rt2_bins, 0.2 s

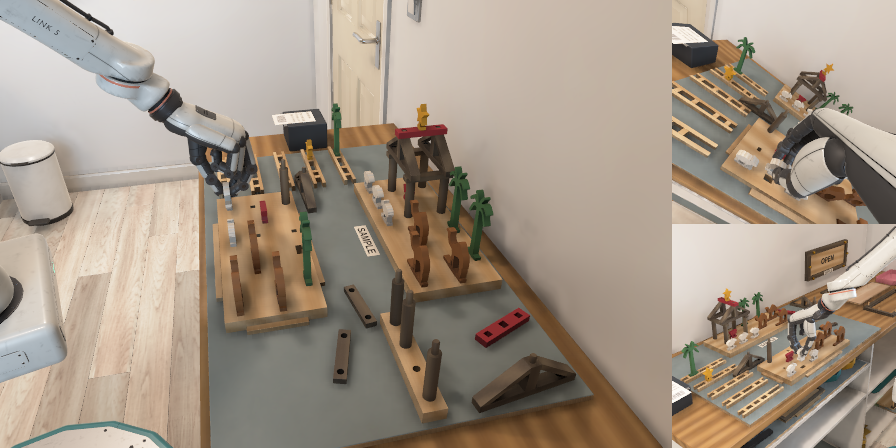R 529 129 116, 2 0 -100, 96 -27 2, 7, tips 21 52 176, 34 80 178, 9 81 178, -15 61 80, -31 60 72. Base. Camera 280 -807 630, 40 74 -54, 88 -48 -1

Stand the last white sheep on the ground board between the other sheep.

0 127 123 114 128 128 128 255 128 128 128 128 128 128 128 128 128 128 128 128 128 128 128 128 128 128
